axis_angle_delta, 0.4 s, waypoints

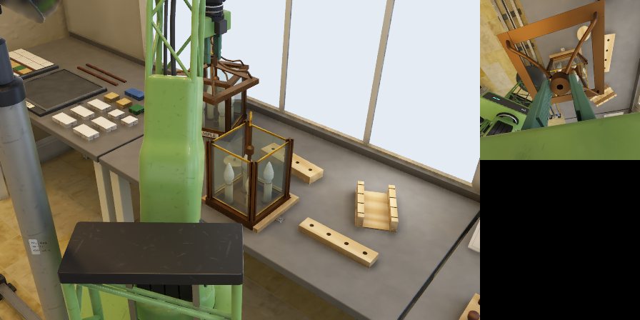R 708 -57 451, 0 1 -100, 75 -66 -1, 31. Base. Camera -706 -120 1029, 84 -1 -54, -1 -100 2

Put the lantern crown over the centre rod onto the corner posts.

position: -5.8 -8.0 -3.6; rotation: -0.71 0.07 -0.70 0.1; gripper: 2.0
base: 0.0 0.0 0.0
